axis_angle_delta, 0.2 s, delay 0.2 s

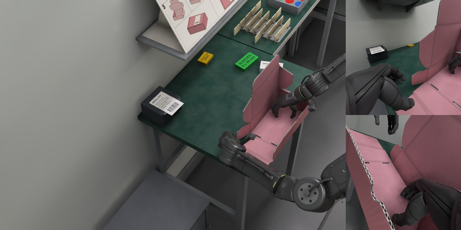R 484 -24 815, 0 0 -100, 93 38 0, 45, tips 12 10 105, 18 67 105, 3 68 105, -11 68 102, -23 70 92. L 549 223 876, -18 -56 -81, -95 31 0, 43, tips 12 -11 104, 18 -68 105, 3 -67 105, -10 -68 102, -24 -70 92. Base. Camera 70 1132 2234, 42 -50 -76, -82 -57 -8

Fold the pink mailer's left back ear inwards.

right position: 0.0 -0.2 -0.9; rotation: -0.60 0.79 0.12 0.2; gripper: 4.4; thumb: 0.0 0.2 0.0; index: -0.1 0.1 0.0; middle: 0.0 0.1 0.0; ring: 0.0 -0.1 0.0; little: 0.0 0.0 0.0
left position: 4.0 -1.7 -2.3; rotation: -0.95 0.30 0.02 5.7; gripper: 4.3; thumb: 0.0 0.0 0.0; index: 0.0 0.0 0.0; middle: 0.0 0.0 0.0; ring: 0.0 0.0 0.0; little: 0.0 0.0 0.0
base: 0.0 0.0 0.0
